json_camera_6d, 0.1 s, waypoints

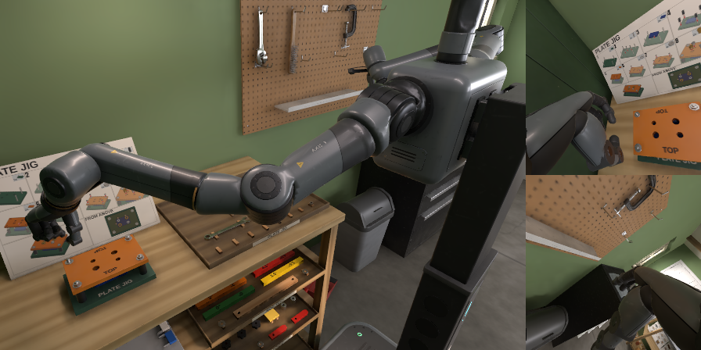R 479 -364 1393, 29 72 63, 28 -70 66, 96, tips 17 -13 122, 29 106 123, 6 107 125, -18 107 121. L -437 146 719, -1 87 49, 93 19 -31, 10, tips 17 -28 108, 26 -65 109, 6 -44 75, -13 -40 66. Base. Camera 687, 1 -87 -49
{"right": {"position": [0.479, -0.364, 1.393], "rotation": [-0.917, 0.017, 0.399, 0.275, -0.697, 0.662], "gripper": 0.096, "thumb": [0.017, -0.013, 0.122], "index": [0.029, 0.106, 0.123], "middle": [0.006, 0.107, 0.125], "ring": [-0.018, 0.107, 0.121]}, "left": {"position": [-0.437, 0.146, 0.719], "rotation": [0.362, -0.450, 0.816, 0.932, 0.187, -0.311], "gripper": 0.010, "thumb": [0.017, -0.028, 0.108], "index": [0.026, -0.065, 0.109], "middle": [0.006, -0.044, 0.075], "ring": [-0.013, -0.040, 0.066]}, "base": [0.000, 0.000, 0.000]}

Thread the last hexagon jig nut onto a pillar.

{"right": {"position": [0.479, -0.364, 1.392], "rotation": [-0.916, 0.017, 0.402, 0.277, -0.698, 0.660], "gripper": 0.096, "thumb": [0.017, -0.013, 0.122], "index": [0.029, 0.106, 0.124], "middle": [0.006, 0.107, 0.125], "ring": [-0.018, 0.107, 0.121]}, "left": {"position": [-0.423, 0.143, 0.729], "rotation": [0.362, -0.450, 0.816, 0.932, 0.187, -0.311], "gripper": 0.008, "thumb": [0.018, -0.030, 0.107], "index": [0.026, -0.063, 0.108], "middle": [0.006, -0.044, 0.074], "ring": [-0.013, -0.040, 0.066]}, "base": [0.000, 0.000, 0.000]}
